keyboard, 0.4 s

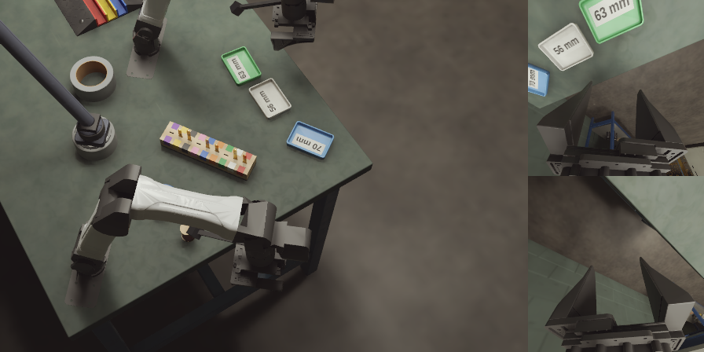R -15 1353 477, 6 100 5, 15 -6 99, 75. L 65 1351 1062, 10 99 2, 10 -3 99, 75. Camera 1475, 2 89 45, 100 -2 0

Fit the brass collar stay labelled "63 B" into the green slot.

L> a2 f2 s13 e1
